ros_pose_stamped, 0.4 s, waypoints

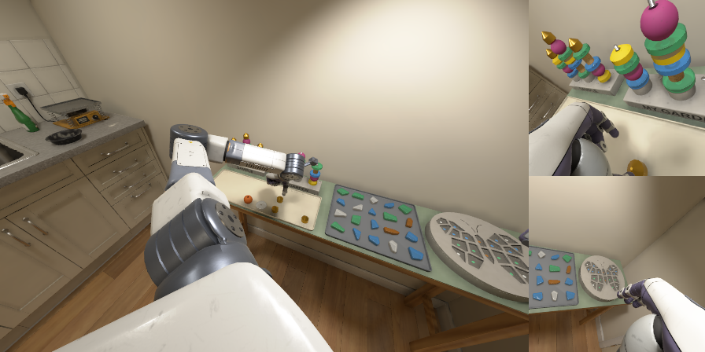R 477 31 424, 0 0 -100, 100 0 0, 96, tips 15 -12 123, 21 106 124, 4 106 125, -13 107 122, -28 104 102. L 408 543 73, 5 0 -100, -2 -100 0, 32, tips 15 -14 124, 15 -80 126, 6 -43 74, -10 -40 66, -21 -39 60. Base. Head 63 40. Camera 89 76 610, 35 68 -64, 89 -46 0
right_pose: {position: {x: 0.4772, y: 0.0308, z: 0.4236}, orientation: {x: -0.707, y: -0.707, z: 0.000, w: 0.000}}
right_gripper: {position: 0.0960}
right_thumb: {thumb_x: 0.0149, thumb_y: -0.0120, thumb_z: 0.1231}
right_index: {index_x: 0.0211, index_y: 0.1056, index_z: 0.1242}
right_middle: {middle_x: 0.0039, middle_y: 0.1063, middle_z: 0.1253}
right_ring: {ring_x: -0.0125, ring_y: 0.1067, ring_z: 0.1216}
right_little: {little_x: -0.0281, little_y: 0.1044, little_z: 0.1022}
left_pose: {position: {x: 0.4079, y: 0.5427, z: 0.0732}, orientation: {x: 1.000, y: -0.009, z: 0.023, w: 0.000}}
left_gripper: {position: 0.0321}
left_thumb: {thumb_x: 0.0147, thumb_y: -0.0142, thumb_z: 0.1244}
left_index: {index_x: 0.0149, index_y: -0.0796, index_z: 0.1256}
left_middle: {middle_x: 0.0057, middle_y: -0.0431, middle_z: 0.0740}
left_ring: {ring_x: -0.0098, ring_y: -0.0401, ring_z: 0.0662}
left_little: {little_x: -0.0212, little_y: -0.0388, little_z: 0.0598}
base: {forward: 0.0000, left: 0.0000, turn_left: 0.000}
head: {pan: 1.094, tilt: 0.694}

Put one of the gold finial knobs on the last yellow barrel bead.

right_pose: {position: {x: 0.4772, y: 0.0308, z: 0.4243}, orientation: {x: -0.707, y: -0.707, z: 0.000, w: 0.000}}
left_pose: {position: {x: 0.4033, y: 0.5293, z: 0.0632}, orientation: {x: 1.000, y: -0.008, z: 0.015, w: 0.002}}
left_gripper: {position: 0.0320}
left_thumb: {thumb_x: 0.0147, thumb_y: -0.0143, thumb_z: 0.1244}
left_index: {index_x: 0.0148, index_y: -0.0801, index_z: 0.1256}
left_middle: {middle_x: 0.0057, middle_y: -0.0431, middle_z: 0.0742}
left_ring: {ring_x: -0.0099, ring_y: -0.0402, ring_z: 0.0663}
left_little: {little_x: -0.0208, little_y: -0.0386, little_z: 0.0600}
base: {forward: -0.0001, left: -0.0002, turn_left: 0.000}
head: {pan: 1.079, tilt: 0.690}
